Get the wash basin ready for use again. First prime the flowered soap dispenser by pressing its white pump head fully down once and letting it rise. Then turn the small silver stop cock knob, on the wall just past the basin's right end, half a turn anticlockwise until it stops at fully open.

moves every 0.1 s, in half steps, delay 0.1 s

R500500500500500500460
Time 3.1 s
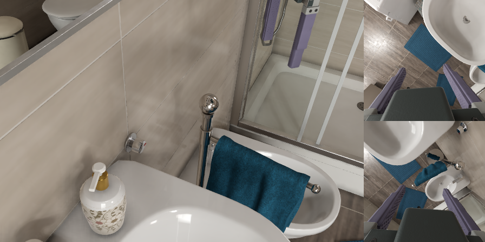C542 R546590397500600500468500595080e576533444 L550584250500600500468500595080e606524252

R487500494499500504460
R466498485496502513460
R440498476495502521500
R419498467492502529460
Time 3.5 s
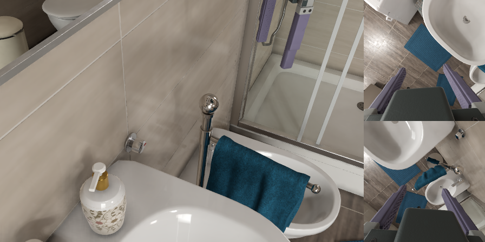C542 R541590395494600498468500595071e576534443 L550584250500600500468500595080e606524252

R408496460490504534460
R404494459490504534460
R402494459491504536460
R402494461489504536460
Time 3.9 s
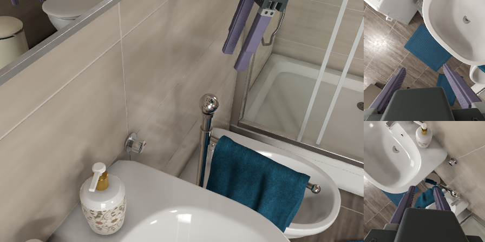C542 R522589387472596493471499596035e572539437 L550584250500600500468500595080e606524252

R404494459489504536500
R404492459489502536500
R404492459491502536500
R404490463491504536500
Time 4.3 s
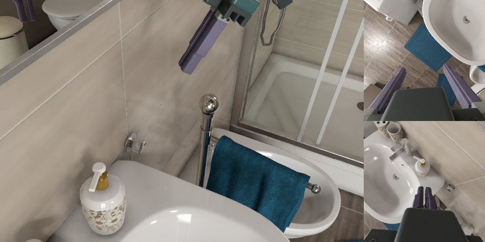C542 R502588379450585487473499596000e569544429 L550584250500600500468500595080e606524252

R404490461489504536500
R406490460489504536500
R418492465492504531500
R436492472494502527500
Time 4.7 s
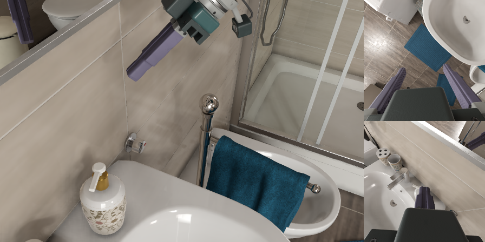C542 R483586370430570483476500597000e565548420 L550584250500600500468500595080e606524252

R457494484495502519500
R481498495
hold
hold
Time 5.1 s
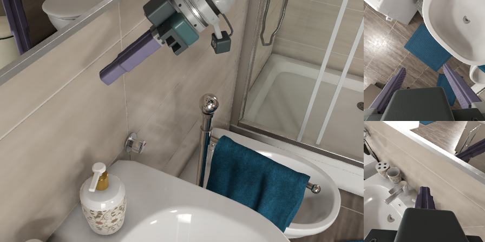C542 R475585367423562482477500597000e564549414 L550584250500600500468500595080e606524252

hold
R500504500 L500504500
R500514500e498512502 L500514500e500514500
R502528500e498528502 L500528500e500528500
R500540500e498540502 L500540500e500540500
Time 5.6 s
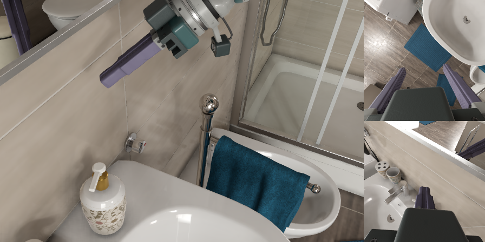C542 R475587367423562482477500597000e564550414 L550587250500600500468500595080e606525252

R500552500e500546498 L500550500e500546500
R500558500e502548498 L500558500e500550502
R502552500e502546498 L500552500e500548502
R500544500e500544498 L500544500e500544500
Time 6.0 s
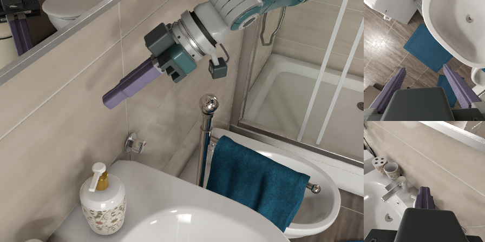C542 R475598367423561482477500597000e564559414 L550597250500600500468500595080e606534253

R500540500e500542500 L500540500e500542500
R500542500e500542500 L500542500e500542500
R500540500e500542500 L500538500e500542500
R500542500e500542500 L500540500e500542500
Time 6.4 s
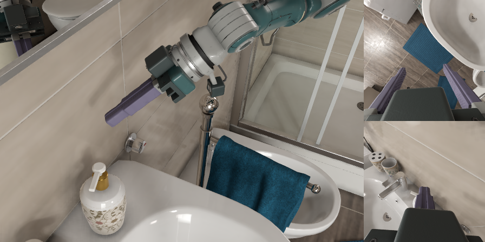C542 R475607367423561482477500597000e564568414 L550606250500600500468500595080e606543253

R500542498e500542500 L500542500e500542500
R500542500e500542500 L500544500e500542500
R500540500e500542500 L500542500e500542500
R500536500e498540502 L500536500e500540498
